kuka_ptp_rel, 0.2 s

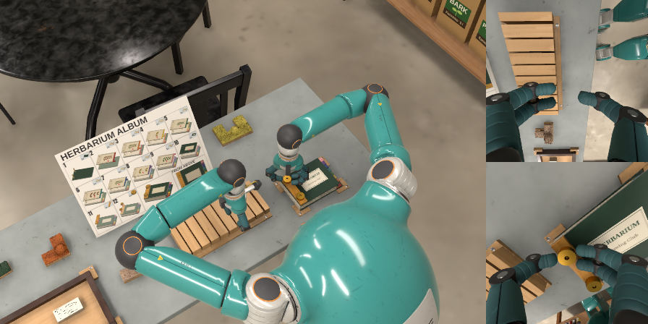R joints 80 65 -54 131 -97 96 40, 375 -169 45, -1 0 -100, -74 -68 1, 24, tips 0 -21 129, 12 20 130, -12 20 131. L joints 110 55 -64 129 -77 94 -96, 346 74 154, -1 0 -100, -97 26 1, 30, tips 0 24 130, 12 -23 130, -12 -23 131. Torso joints 410. Base. Camera -264 577 1620, 42 -37 -83, -69 -72 -3

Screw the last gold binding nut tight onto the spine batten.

R: PTP_REL {A1 1.13, A2 0.83, A3 -1.62, A4 -0.28, A5 0.80, A6 -1.43, A7 -24.03}
L: PTP_REL {A1 -0.08, A2 -0.05, A3 -0.07, A4 -0.05, A5 -0.08, A6 -0.04, A7 -0.04}
L: GRIP(29.9)
